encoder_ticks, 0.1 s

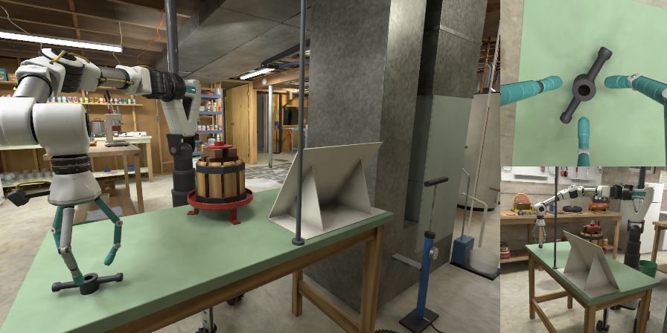R joints 94 86 -126 55 -70 63 15, 363 -752 52, 0 1 -100, -63 78 0, 61, tips 0 -37 200, 32 18 199, -32 19 199. Torso joints 383. Base. Camera 865 -1029 342, -41 89 -18, 91 42 -1
3120,3032,618,2676,1256,2770,2219,61,0,-37,200,32,18,199,-32,19,199,383,0,0,2048

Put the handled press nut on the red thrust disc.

3116,3029,616,2673,1259,2762,2219,61,0,-37,200,32,18,199,-32,19,199,383,0,0,2048
